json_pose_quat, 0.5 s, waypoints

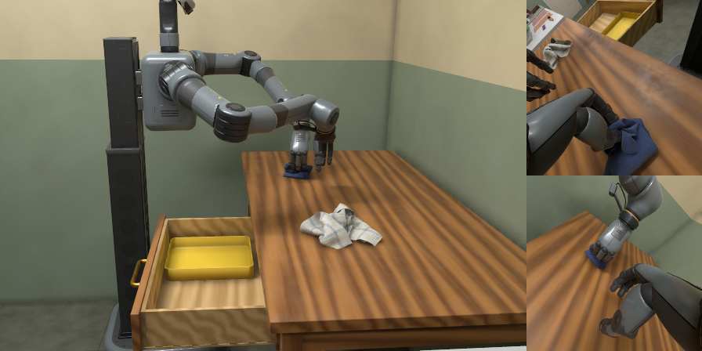R 537 -178 909, 0 2 -100, 30 95 2, 53, tips 17 12 123, 27 81 125, 6 82 124, -16 81 121. L 499 21 849, 6 32 -95, 22 92 32, 0, tips 15 -35 123, 24 -52 125, 6 -53 125, -13 -48 121. Base. Camera 91 -1836 1376, 15 95 -29, 99 -15 1
{"right": {"position": [0.537, -0.178, 0.909], "rotation": [0.000, 0.153, 0.988, 0.011], "gripper": 0.053, "thumb": [0.017, 0.012, 0.123], "index": [0.027, 0.081, 0.125], "middle": [0.006, 0.082, 0.124], "ring": [-0.016, 0.081, 0.121]}, "left": {"position": [0.499, 0.021, 0.849], "rotation": [0.012, 0.112, 0.980, 0.162], "gripper": 0.000, "thumb": [0.015, -0.035, 0.123], "index": [0.024, -0.052, 0.125], "middle": [0.006, -0.053, 0.125], "ring": [-0.013, -0.048, 0.121]}, "base": [0.000, 0.000, 0.000]}

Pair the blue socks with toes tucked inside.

{"right": {"position": [0.538, -0.179, 0.908], "thumb": [0.017, 0.011, 0.123], "middle": [0.006, 0.083, 0.124], "ring": [-0.016, 0.082, 0.121]}, "left": {"position": [0.492, 0.006, 0.847], "rotation": [0.012, 0.113, 0.980, 0.162], "thumb": [0.021, -0.067, 0.109], "index": [0.023, -0.034, 0.116], "middle": [0.006, -0.042, 0.120]}}
